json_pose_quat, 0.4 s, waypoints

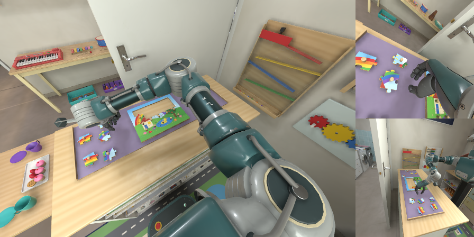R 574 56 58, -1 -1 -100, 96 -28 -1, 20, tips 15 30 125, 23 64 125, 6 64 126, -10 40 66, -21 39 59. Base. Camera 118 -41 541, 53 -33 -78, -53 -85 0
{"arm": {"position": [0.574, 0.056, 0.058], "rotation": [0.001, -0.798, -0.602, 0.008], "gripper": 0.020, "thumb": [0.015, 0.030, 0.125], "index": [0.023, 0.064, 0.125], "middle": [0.006, 0.064, 0.126], "ring": [-0.010, 0.040, 0.066], "little": [-0.021, 0.039, 0.059]}, "base": [0.000, 0.000, 0.000]}

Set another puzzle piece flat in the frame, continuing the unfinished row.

{"arm": {"position": [0.571, 0.113, 0.054], "rotation": [0.004, -0.713, -0.701, 0.004], "index": [0.023, 0.065, 0.125]}}
